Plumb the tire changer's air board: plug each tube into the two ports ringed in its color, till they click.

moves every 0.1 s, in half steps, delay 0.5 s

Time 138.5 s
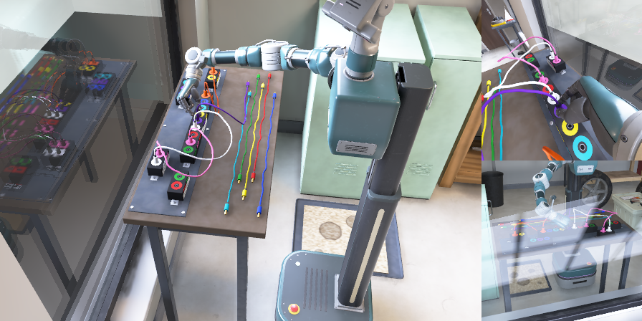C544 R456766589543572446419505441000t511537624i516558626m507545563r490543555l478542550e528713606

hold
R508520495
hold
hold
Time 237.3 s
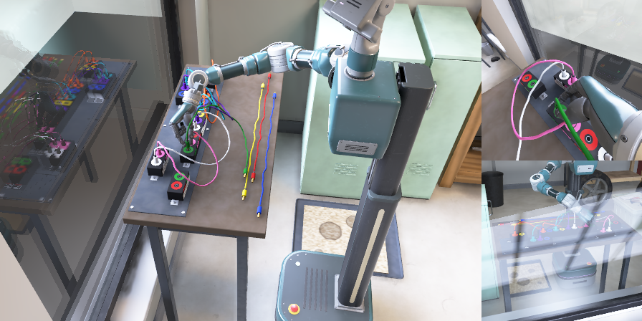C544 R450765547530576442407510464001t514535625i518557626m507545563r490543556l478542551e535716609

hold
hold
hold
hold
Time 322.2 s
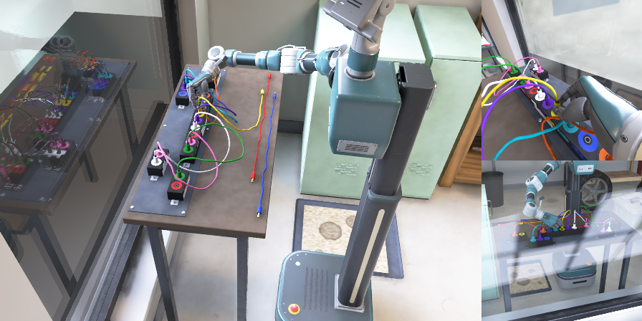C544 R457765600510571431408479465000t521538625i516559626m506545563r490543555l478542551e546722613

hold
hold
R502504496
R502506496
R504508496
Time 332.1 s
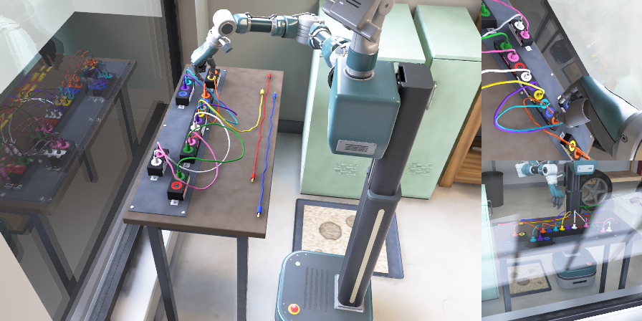C544 R468735607513598517404517477009t515530625i515564626m507544574r490540566l479539560e560697627

R595502563533512509500
R595500563531510513500
R595502563532506515500e606428472
R592510561530504515500e595432465
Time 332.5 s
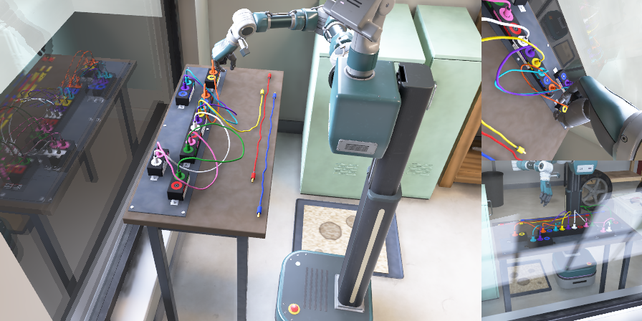C544 R487735622519591537403522494009t515530625i515564626m507544574r490540566l479539560e577690630

R577540551528500515500e563454470
R558574537528498515500e527482485
R532600519523496514500e497516506
R515610507519494512500
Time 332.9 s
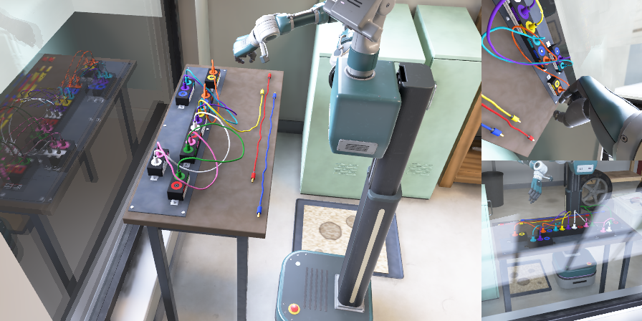C544 R505735636516582555401515506009t515530625i515564626m507544574r490540566l479539560e598677628

R504606498513494509500
R500594496
R500572496
R500554498
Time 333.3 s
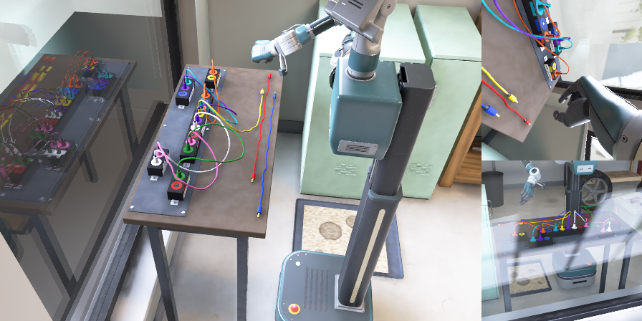C544 R520744646508571570400503508009t515530625i515564626m507544574r490540566l479539560e611667623

R502530498
hold
hold
hold
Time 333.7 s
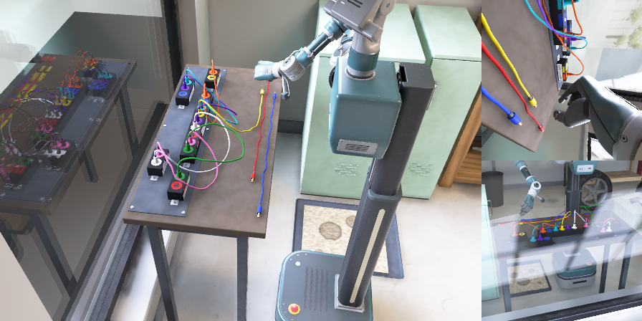C544 R520765647502566575400497505009t515530625i515564626m507544574r490540566l479539560e604675627

hold
hold
R498498500
hold
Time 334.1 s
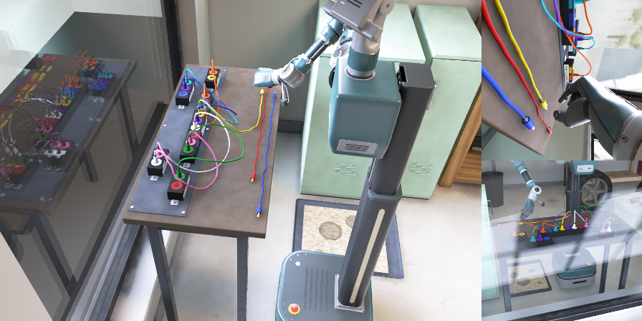C544 R520771647502566575400497505009t515530625i515564626m507544574r490540566l479539560e599679628

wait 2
R496516498
R494534501502502500500
R494542501
R496536500
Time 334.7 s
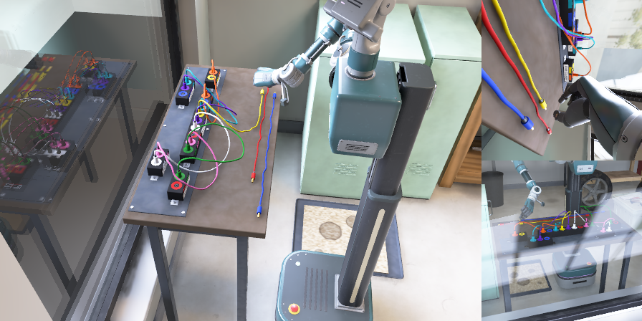C544 R520771647502566575400497505009t515530625i515564626m507544574r490540566l479539560e599679628

R492522499
R488510497
R490506497
R494512499
R498514498t503502500
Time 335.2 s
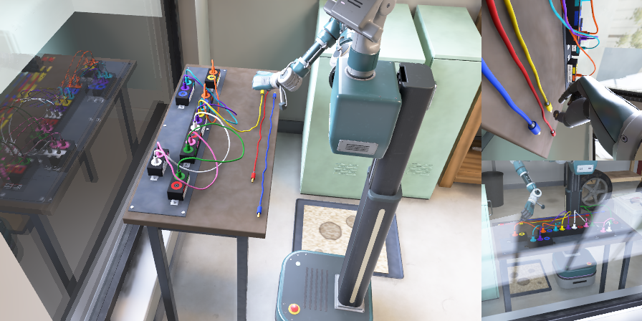C544 R519776648503565576400497506009t515530625i515564626m507544574r490540566l479539560e595683629

R500514498t505503500
R500508500
R502506498t503502499
Rt504502499
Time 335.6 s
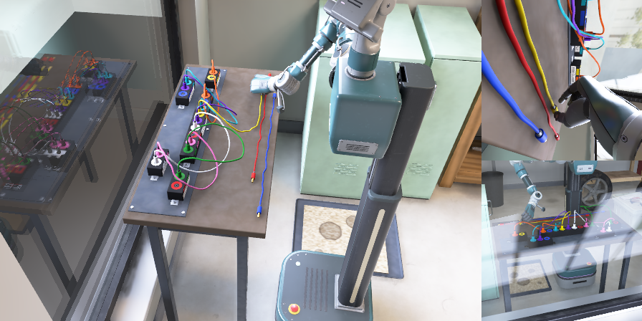C544 R517779648503565576400497506010t513529625i515564626m507544574r490540566l479539560e592686629

hold
hold
Rt505502500
Rt503503500i500497500
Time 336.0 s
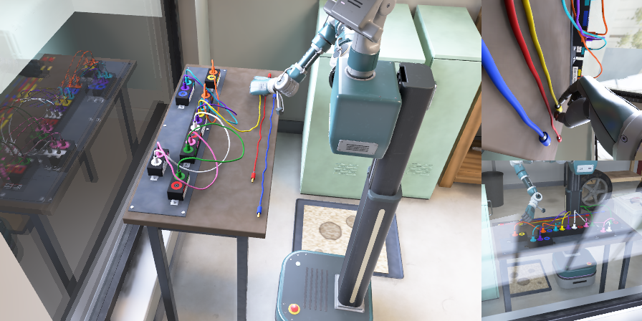C544 R517781648503565576400497506009t513529625i515563626m507544574r490540566l479539560e591687630

Rt502505500i501495500
Ri501494500
Rt502505500i501493499
Rt501504500i501492499
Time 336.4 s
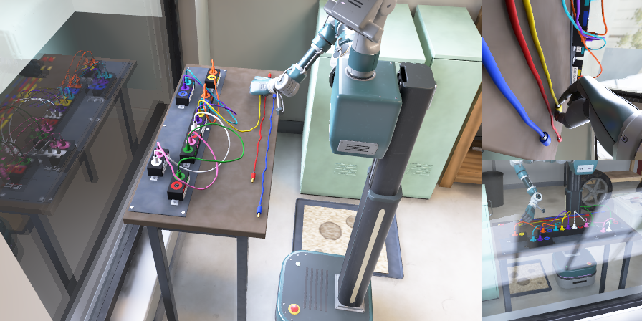C544 R517781648502565576400497506009t513530624i515563626m507544574r490540566l479539560e591687630

Rt501500500i501492499
Rt502505498i502491497l500500499
Rt503515495i503482493m500500498r500500497l500500498
Rt504524490i505474488m500500497l501500497
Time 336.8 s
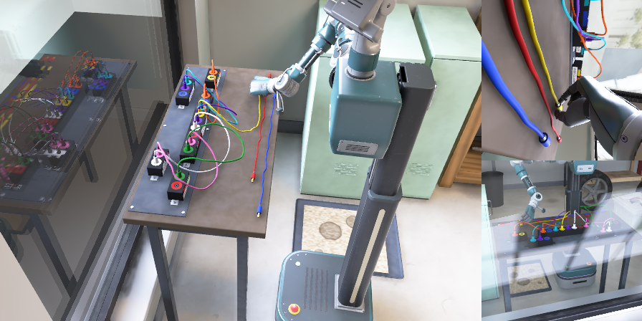C544 R517781648502565576400497506004t514533624i515561626m507544574r490540566l479539560e591687630

Rt503524490i505472487m500500497r500500497
Rm500500497r500500497l501501497
Rt503522491m500500497r500500497
Rm500500497r500500497l500500498
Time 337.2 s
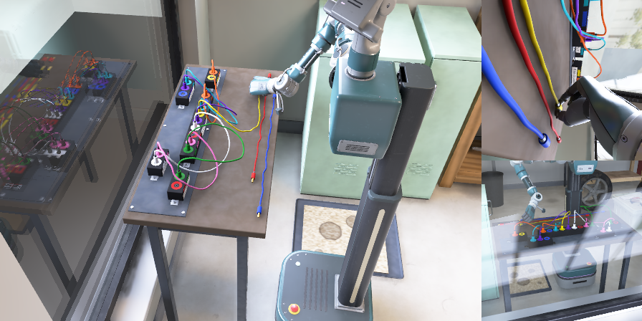C544 R516781648502565576400496506002t514535624i515560626m507544574r490540566l479539559e591687630

Rm500500497r500500497l500500498
hold
R506506497m500500497r500501498l500501498
R504500498
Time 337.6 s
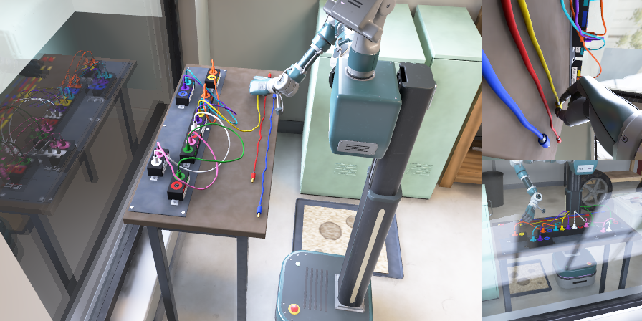C544 R516781648502565576400496506000t514537623i516560626m507544570r490540562l479540556e591687630

R502486498500502500500m500500497r500501498l500501498
R500460498496506500500
R498432498492510501500t503519493i503476489m500501498r500501499l500501499
R498416500478524502500t503511497i502483494l500501499
R498414502466536505500t503509498i501486495r499502499
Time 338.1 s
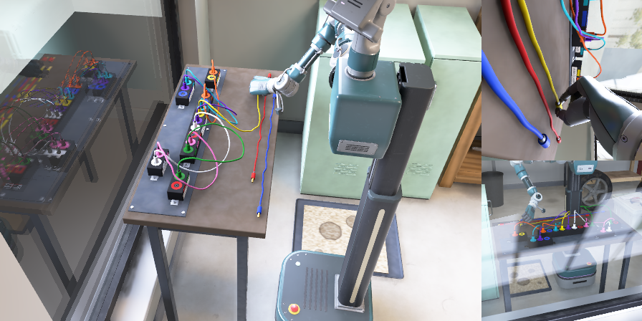C544 R516781648502565576400496506000t514537623i516560626m507544566r490540558l479540553e591687630

R496416504461542510500t503511497i501485495
R494422505461542512500i500488495
R493428507461544514500i501488496
R491434507462544518500
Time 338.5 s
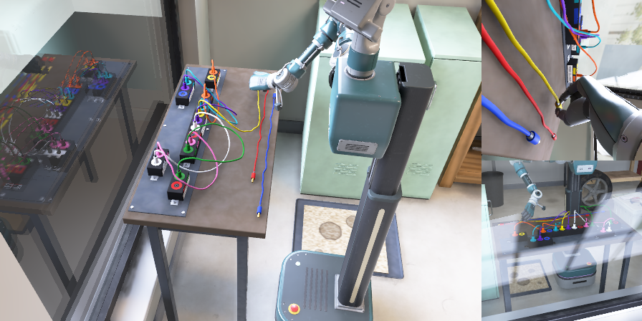C544 R516774648505567574401496510000t514537623i517559626m507545563r490541557l478541551e595683629

R487438509464544522500
R481442510466544523500e506508499
R471448513468544525500
R463458516470542527500
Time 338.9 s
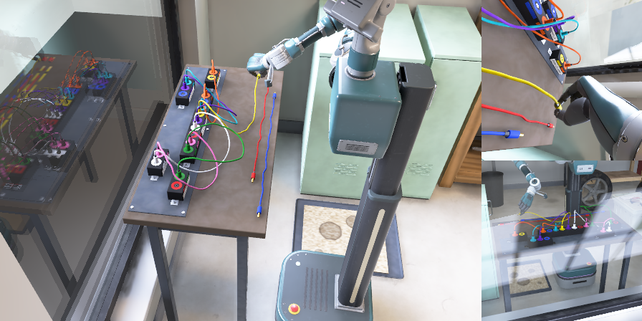C544 R516758648517583552407497536002t514534624i516558626m507545562r490543556l478542550e602677627

R458470518473542531500
R454478519475542533500
R452486519477542536500
R451492517482542538500
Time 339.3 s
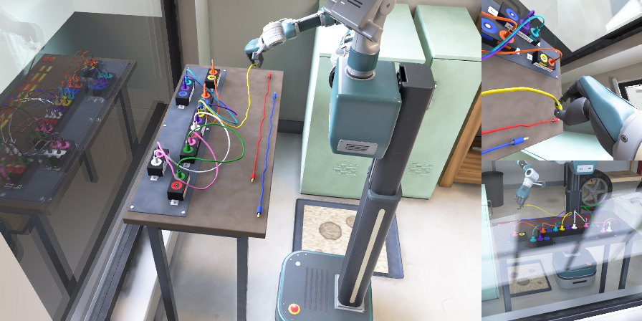C544 R513746649516596523423498564002t515534624i516558626m507545562r490543556l478542550e604676627

R451498517486542538500
R449502517488542539500
R447508515490542541500
R447514515492544541500
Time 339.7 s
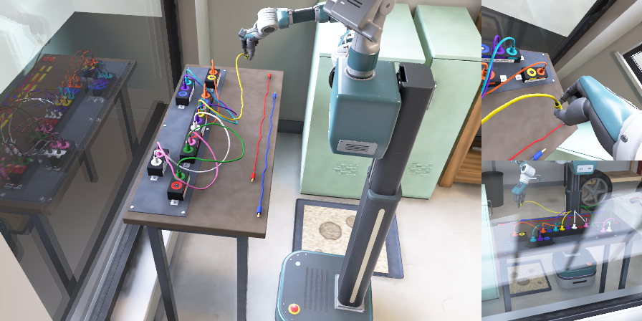C544 R503740652500600501446499584002t515534624i516558626m507545562r490543556l478542550e600679628

R449528513496542541500
R453542511498542540500
R468562505501536536500t501513495i502486495
R484574502503528528500t501512496i502488496
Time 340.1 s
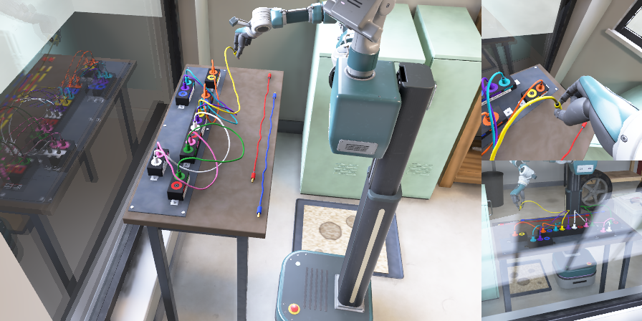C544 R492739656472596493473499596002t515534624i516558626m507545562r490543556l478542550e595681629

R498570498502516516500
R500554498
R486534501
R470518505
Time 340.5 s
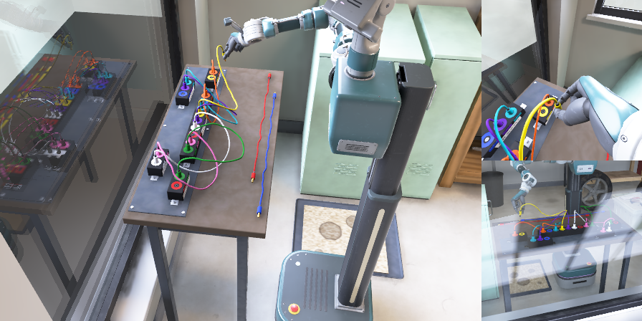C544 R480744660446584502503500600002t515534624i516558626m507545562r490543556l478542550e587686630

R462508506
R464504505e461512496
R470500505e472504497
R478498502
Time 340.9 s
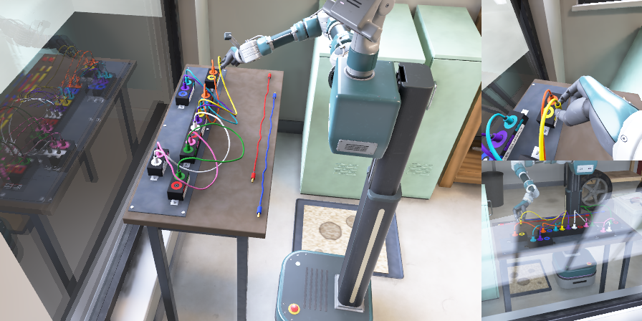C544 R477758661436576510516500599002t514535624i516558626m507545562r490543556l478542550e581691630

R486498499
R492498501
hold
hold
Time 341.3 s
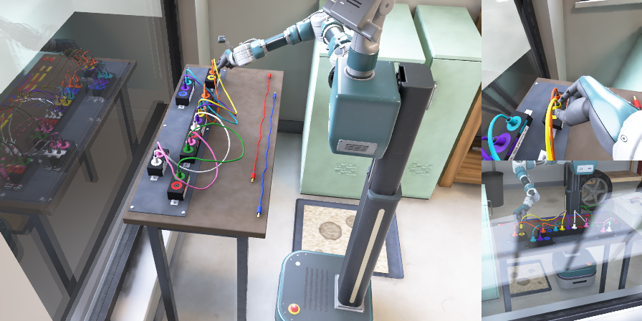C544 R470761662436576510516500599002t514535624i516558626m507545562r490543556l478542550e574694629

hold
hold
hold
hold
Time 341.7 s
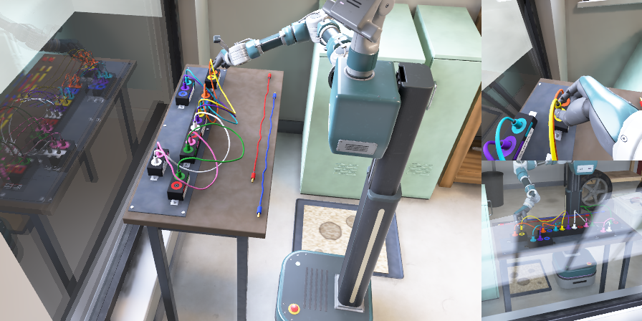C544 R467761663436576511516500599002t514535624i516558626m507545562r490543556l478542550e570695629

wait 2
R504500498498500500500
R504504498494500499500
R504508498490500497500
R504510498487500495500t503512497
R504508498489500495500
R502506498494500497500
R500504498
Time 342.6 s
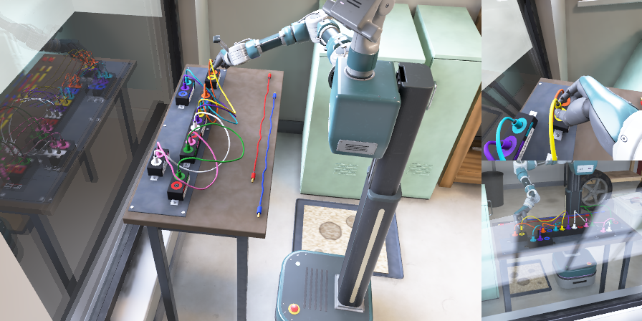C544 R467761663436577510516501599002t514535624i516558626m507545562r490543556l478542550e570695629

R502504498
R502504500
hold
R502502500
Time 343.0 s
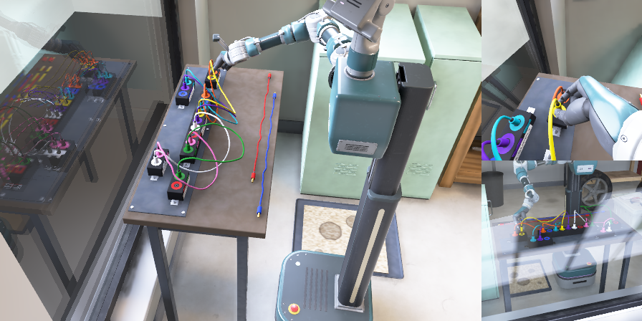C544 R467764663439579504516508598002t514535624i516558626m507545562r490543556l478542550e570695629

R502502498
R502502498
R502502498
R502502498
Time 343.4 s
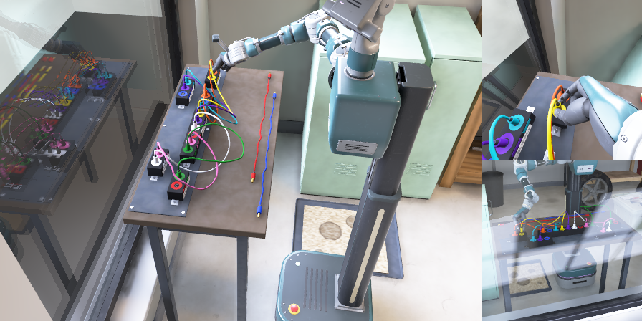C544 R467765663439579503516508598002t514535624i516558626m507545562r490543556l478542550e570695629

R502502498
R502504498
hold
R502506498t502514495i502487495
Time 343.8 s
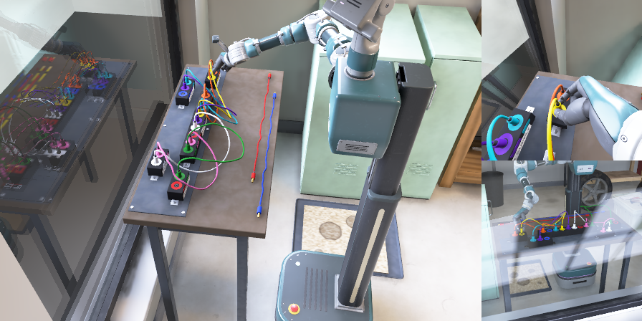C544 R467766663439579503516508598002t515535625i516558626m507545562r490543556l478542550e569696629

R502506498t502516494i503484494
R502508496t502519493i503482493
R502510496t501521492i503480492
R502512496t501523491i503477490
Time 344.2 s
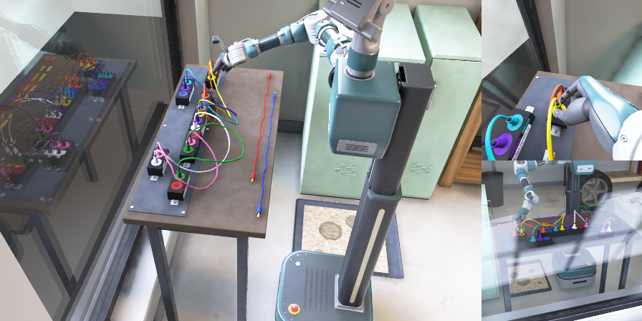C544 R467766663439579503516508598002t515534625i516558626m507545562r490543556l478542550e569696629

R502498498500500500500t502525489i505475488
hold
R500494498
Ri505475489
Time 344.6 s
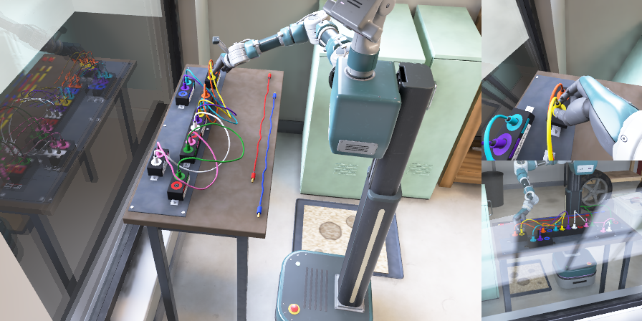C544 R467767663439579504517508598002t516535624i516558626m507545562r490543556l478542550e569696628

hold
hold
R502482496t503520492i504478491
R502470498t503519493i504479491
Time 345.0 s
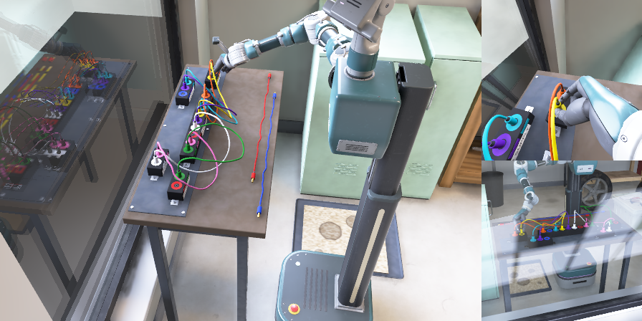C544 R467767663439579504517508598001t515535624i516558626m507545562r490543556l478542550e569696628

R502470502515500505500t504522492i504476490
R502486502527500507500t503514495i501483493
R502498500523498506500t504512496i500486495
Rt504511497i501488496
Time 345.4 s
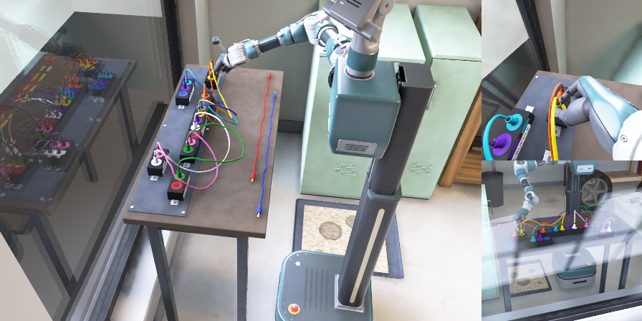C544 R467767663439579504517508598001t514536624i516558626m507545562r490543556l478542550e569696628

hold
hold
Rt503512496i501488496
hold
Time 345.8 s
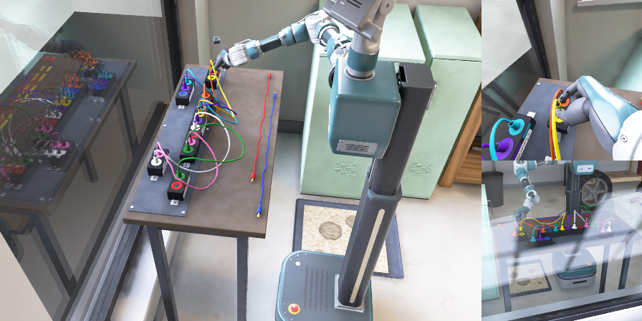C544 R467763664436576512516498599001t513535624i516558626m507545562r490543556l478542550e570696629

hold
hold
R502498496492500499500
R501500494485500495500
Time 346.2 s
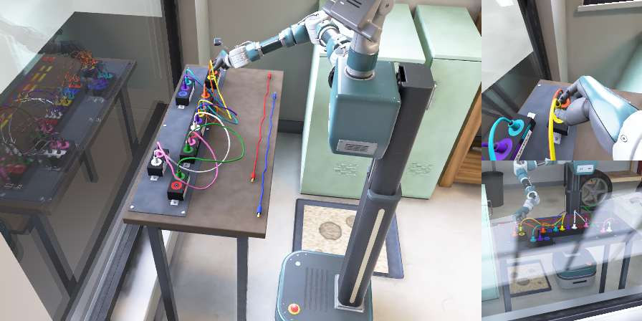C544 R467763664436576513516496599002t514535624i517558626m507545562r490543556l478542550e570696629

R501502494482500496500
R501502492482500496500
R501500494488500497500
hold
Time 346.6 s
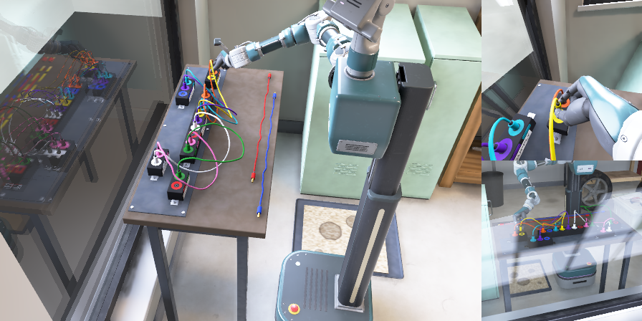C544 R467763664436576513516496599002t514535624i516558626m507545562r490543556l478542550e570696629

hold
hold
R502500498
R502504498502500500500
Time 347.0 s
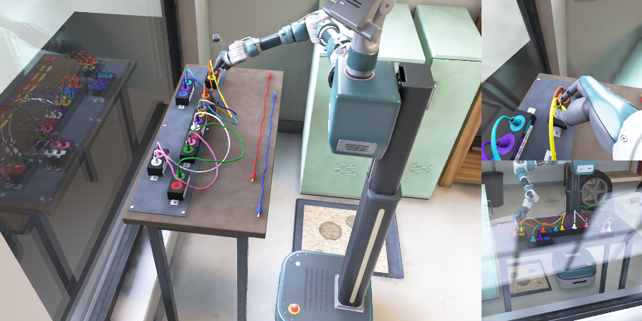C544 R467764663438579503516508598002t514535624i516559626m507545562r490543556l478542550e570695629

R502506498
R502506498502500500500
hold
R502502498
R502502498
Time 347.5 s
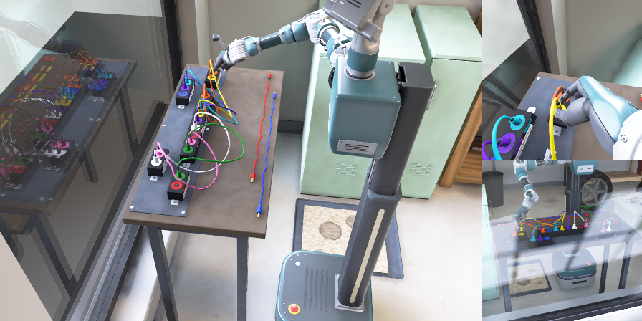C544 R467764663439579503516509598002t514535624i516559626m507545562r490543556l478542550e570695629

R502502498
R502502498
R502502498
R502502498
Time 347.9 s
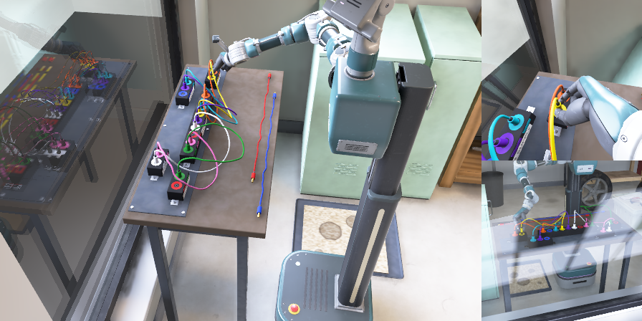C544 R467765663439579504516508598002t514535624i516559626m507545562r490543556l478542550e570696629

R502502496
R502504496
R502506496t502513496i502487495
R502506498t503516495i503484494
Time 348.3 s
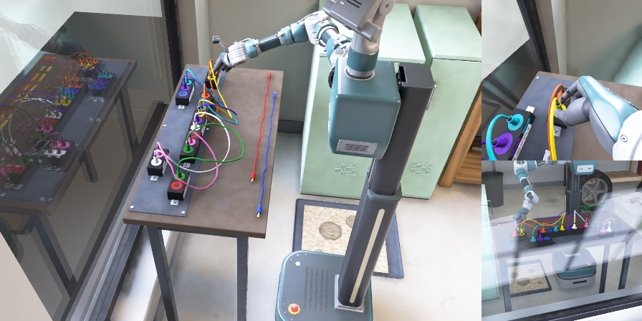C544 R467766663439579504516508598002t514535624i516559626m507545562r490543556l478542550e569696629

R502508498t503518494i503482493
R502510498t503521492i504480492
R502510496t503523491i504477490
R502498498500500500500t502525489i503475488
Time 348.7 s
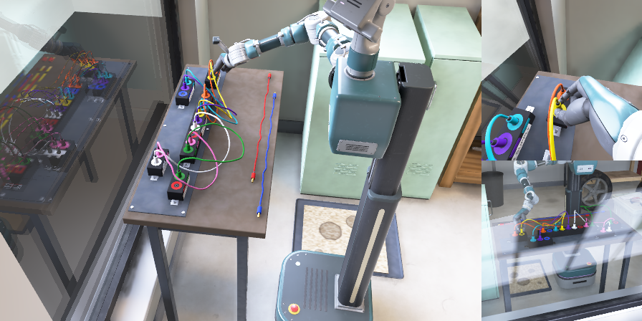C544 R467766663439579504516508598002t515535624i516559626m507545562r490543556l478542550e569696629

Ri501474488
R500498498t503524490
Ri504475488
hold
